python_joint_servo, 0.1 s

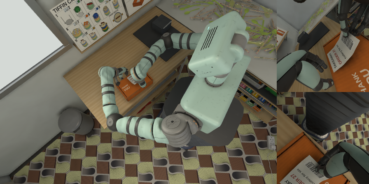R joints 71 15 -65 98 106 -125 -26, 402 32 877, 60 -23 -76, -72 26 -64, 0, tips 12 32 104, 16 40 105, 4 41 104. L joints 64 35 -52 79 116 -82 -28, 516 50 873, 0 1 -100, 11 99 1, 27, tips 13 -19 104, 18 -59 105, 3 -59 105. Torso joints 243. Base. Camera 119 337 1764, 26 -25 -93, -84 -54 -9
right.servo_j([1.246, 0.266, -1.143, 1.709, 1.854, -2.186, -0.450])
right.gripper.move(0.000)
right.move_thumb(0.012, 0.032, 0.104)
right.move_index(0.016, 0.040, 0.105)
right.move_middle(0.004, 0.041, 0.104)
left.servo_j([1.122, 0.617, -0.909, 1.372, 2.022, -1.436, -0.493])
left.gripper.move(0.027)
left.move_thumb(0.013, -0.019, 0.104)
left.move_index(0.018, -0.059, 0.105)
left.move_middle(0.003, -0.059, 0.105)
torso.move(0.243)
base.move(0.000, 0.000, 0.000)

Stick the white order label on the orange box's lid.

right.move_thumb(0.014, 0.042, 0.100)
right.move_index(0.016, 0.034, 0.102)
right.move_middle(0.004, 0.037, 0.103)
left.servo_j([1.116, 0.618, -0.915, 1.404, 2.005, -1.423, -0.470])
left.move_thumb(0.012, -0.019, 0.105)
left.move_middle(0.004, -0.059, 0.106)
